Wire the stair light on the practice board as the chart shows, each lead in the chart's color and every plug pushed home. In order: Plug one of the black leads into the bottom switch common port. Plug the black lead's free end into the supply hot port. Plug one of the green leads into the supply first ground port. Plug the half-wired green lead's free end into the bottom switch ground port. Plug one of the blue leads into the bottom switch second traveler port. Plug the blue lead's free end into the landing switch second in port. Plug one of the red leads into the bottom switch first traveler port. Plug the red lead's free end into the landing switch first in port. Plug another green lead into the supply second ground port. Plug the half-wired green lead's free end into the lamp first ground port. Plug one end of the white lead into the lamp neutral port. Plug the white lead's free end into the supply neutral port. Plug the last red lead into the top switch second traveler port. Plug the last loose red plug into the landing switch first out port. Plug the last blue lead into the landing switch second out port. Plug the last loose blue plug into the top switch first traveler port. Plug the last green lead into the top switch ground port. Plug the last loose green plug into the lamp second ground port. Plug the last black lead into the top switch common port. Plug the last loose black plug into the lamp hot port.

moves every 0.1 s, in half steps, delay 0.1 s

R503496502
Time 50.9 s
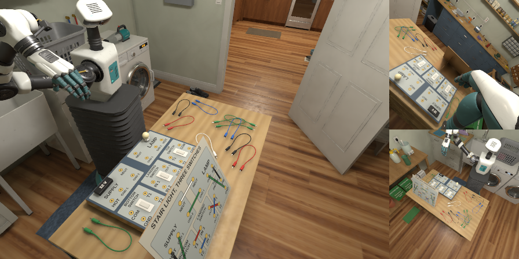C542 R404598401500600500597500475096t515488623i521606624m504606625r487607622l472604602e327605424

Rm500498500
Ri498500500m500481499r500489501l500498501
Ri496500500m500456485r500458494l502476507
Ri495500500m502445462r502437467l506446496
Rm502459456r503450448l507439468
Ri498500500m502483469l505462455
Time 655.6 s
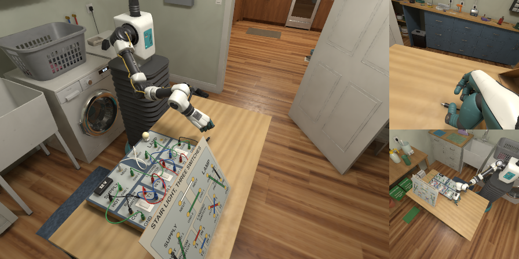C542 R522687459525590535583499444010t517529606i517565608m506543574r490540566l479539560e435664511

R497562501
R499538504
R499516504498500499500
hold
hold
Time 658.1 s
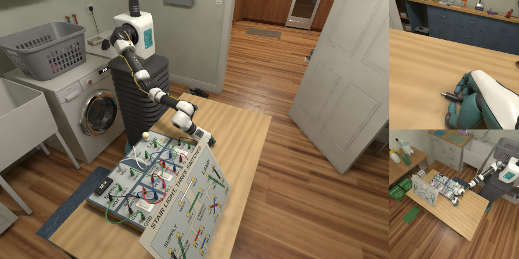C542 R525709457525589537584500445010t518529606i518565608m506543574r490540566l479539560e441660513

hold
Ri500495500
hold
Rt499499500i499500500
Rt500504497i501495497m500500499r500500499l500500499
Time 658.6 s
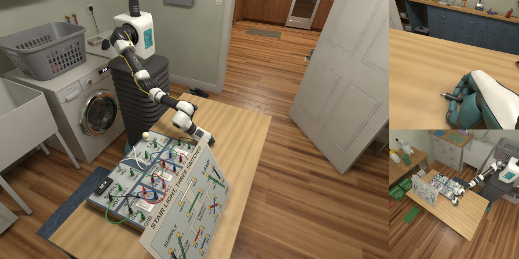C542 R525709457525589537584500445002t518534606i518559608m506543574r490540566l479539560e441660513

Rt501512493i502489493m500500497r500500497l500500497
Rt502517491i504484491
Rt502515492i503486492m500500497r500500497l501500497
Rt502517492i503484492m500500497r500500497l501501498
Rt502517491m500500497l501501498
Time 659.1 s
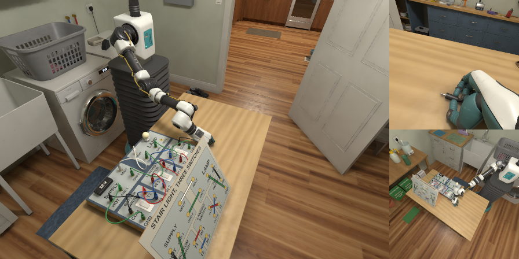C542 R525710457525589538584500445000t518535605i519557606m506544570r490540562l479539556e441660513

Rm500500497r500500497l500500498
R497500505i503484490m500500497l500500498
R498496503m500500497r500501497l500500498
R498488503
R498470503t502515491i503485491m500501497r500501498l500501498
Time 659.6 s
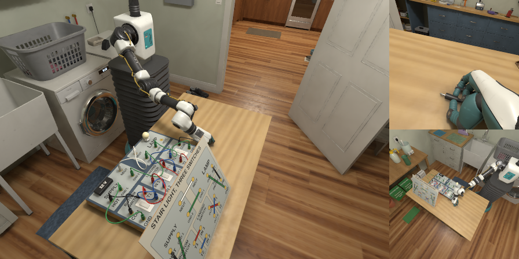C542 R525709457524589538584500445000t518536605i519557607m506544565r490541558l479540553e441660513

R497450505t501511494i502489494r499501498
R498432503t500507497i501493497m500501498l500501498
R499422504r499501499
R499416504r500502499l500501499
R499416504t501507496
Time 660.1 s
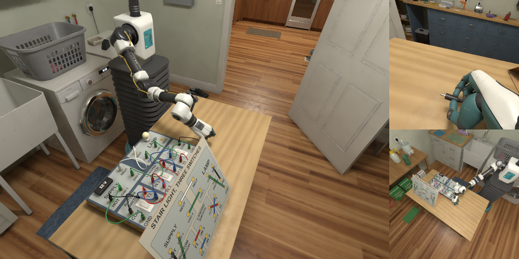C542 R525695457524589538584500445001t518535606i518557608m506545562r490542556l478542551e440660512

R499418502t502509495i502491495
R497418501499500502500t502511494i503489494
R492416497493498500500t501507496i502493496
R481418492484496501500
R463420480472494505500i497493496
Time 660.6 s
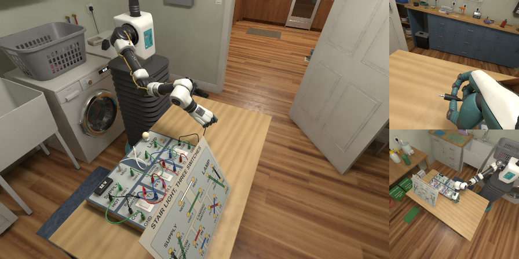C542 R524673456524591534584498446001t518535606i522557608m506545562r490543555l478542550e440656509

R447426471461494507500t502509495i500491495
R429432466453496512500t502511494i501489494
R419442466447498517500t502513493i502488493
R411448471445502520500t502515492i502486492
R409454477448504523500t502517490i503485490
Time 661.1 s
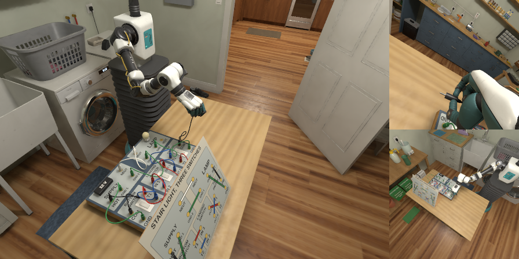C542 R506656445513599495586486452001t518535606i519557607m506545562r490543555l478542550e433656505

R409460484449506525500
R409466491449508525500t502519489i504483489
R411474499447508524500
R415484507447508524500
R425502514448502527500
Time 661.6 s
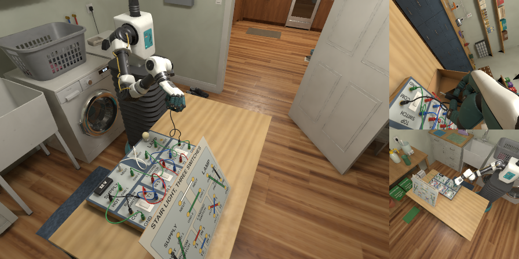C542 R482647440492586449587481454000t518536606i519557607m506545562r490543555l478542550e417663503

R437520518451496529500
R450548519457490531500
R463572518464482531500
R473594515474478528500
R479606513483476525500t502514492i503486492
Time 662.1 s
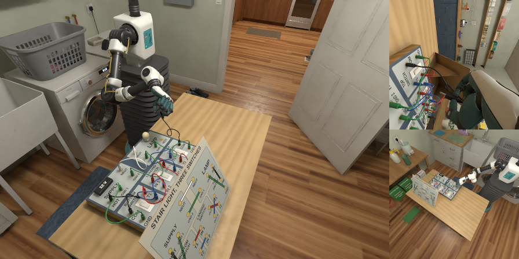C542 R467658442480554418595489469000t518536606i519557607m506545562r490543555l478542550e391671508

R486606510491480520500t501511494i502489494
R493590507495486514500t501509496i502491496
R499564504500492507500t501508496
R501542503
R502518501
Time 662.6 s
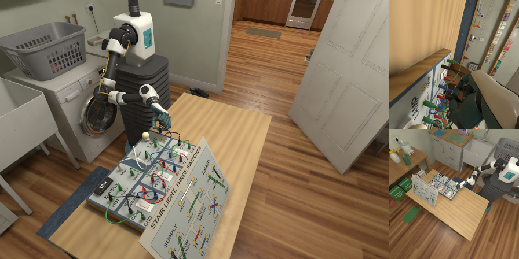C542 R464682444485547413599500483001t518535606i519557608m506545562r490543555l478542550e377676517

hold
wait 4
R502496501
hold
hold
R502514501499500494500
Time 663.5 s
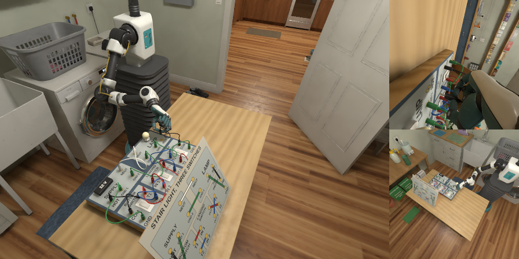C542 R464683443485547413599500483001t518535606i520557608m506545562r490543555l478542550e377677518

R502530501498502489500
R501530503t502510495i501490494
R501520503498500496500t502509496i501491495
hold
hold
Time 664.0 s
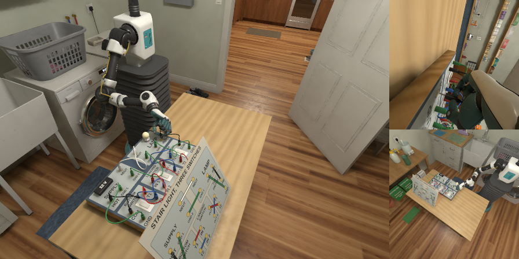C542 R465690443487547412598494482001t519535606i519557608m506545562r490543555l478542550e377679521

R502496501
hold
hold
R499498502t501508496i500492495
Ri500493496
R499500502
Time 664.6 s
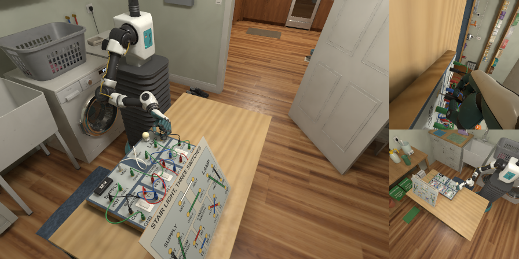C542 R464690443487547412598494482001t519535606i518557608m506545562r490543555l478542550e376679522

R501502503t501507497
R501504503
R501504503502500501500i501494497
R501504506510500500500i501493496
R503504507518500498500t502509496i502492496
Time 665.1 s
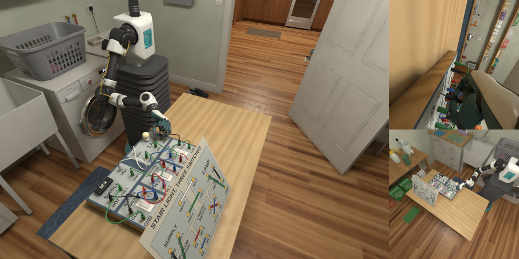C542 R464691444487548413598495482001t518535606i518557608m506545562r490543555l478542550e376679522

R504500505514500497500t501508496i501493496
Rt501507497i501494497
Ri501493496
Rt503509496i502492496
Rt503510495i502490495
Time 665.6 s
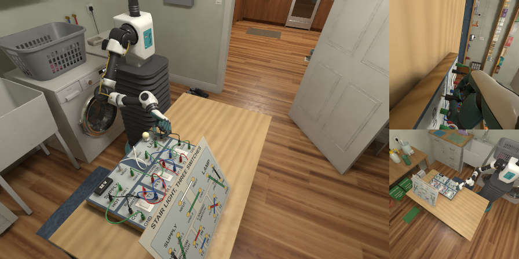C542 R465692444488554417598495482001t518535606i518557608m506545562r490543555l478542550e376678520

Rt503511494i502489494
Rt502514492i502487492
R502504501t503520488i504482488m500500501l500499501
R502510501t503521487i504482487
R501514503t504521487i504481487
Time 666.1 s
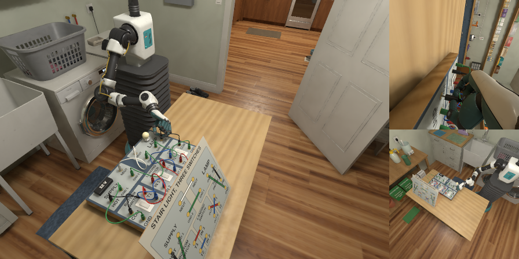C542 R465692444488554417598494482001t518535606i519557608m506545563r490543556l478542551e376678520

R499516502
R499516502
R499520502
R497524501
R497526501
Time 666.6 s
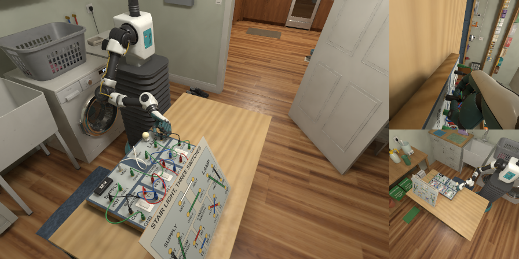C542 R465694445488554416598494483000t516536606i518557608m506545563r490543556l478541551e376679522

R498522499
Rt504520488m500500499l501501500
hold
hold
hold
hold
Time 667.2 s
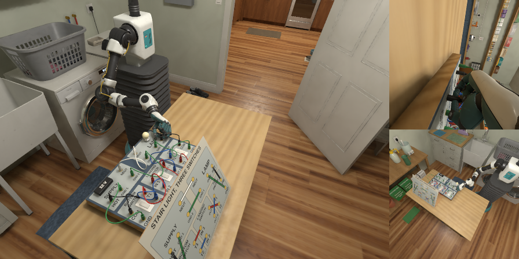C542 R465695445489554417598494482000t514536606i518558609m506545562r490543556l478542551e376679522

hold
R497506501
R497498501
R500494500
R500492500
hold
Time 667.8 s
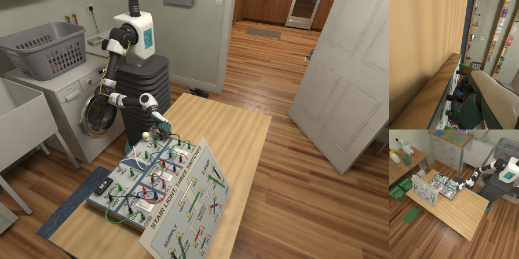C542 R465695444488555417598494482000t515536606i518557609m506545562r490543556l478542551e376679522

Rt504518489i504482487
Rt505520488i505480486
hold
Rt503515491i503484490
Rt501505497i501494497
Rt500499500i500501500
Rt499497500i499503500
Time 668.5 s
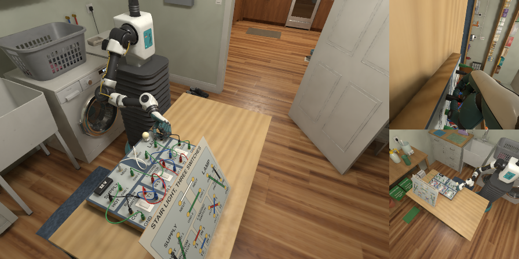C542 R464695444488554417598495482000t516536606i519557609m506545562r490543556l478542551e376679522

R499496502t499495500i499505500
Rt500493501i499507499m500499505r500498504l501498502
Rt501496501m500499506r500499503l500499503
Rt502499500i500502499m500501507r500498507l501498505
Rm500500506r500499504l500499503
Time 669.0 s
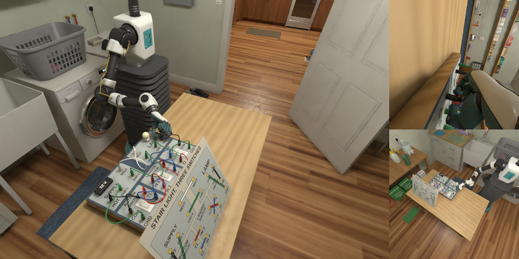C542 R464694444488554417598495482011t516528607i517565608m506544566r490542558l479541553e376679521

Rm500500505r500500504l501498503
Rm500499504r500500502l500499503
Rm500500502r500500502
R502496504m500500501r500500502
R502490511r500500502l500500501
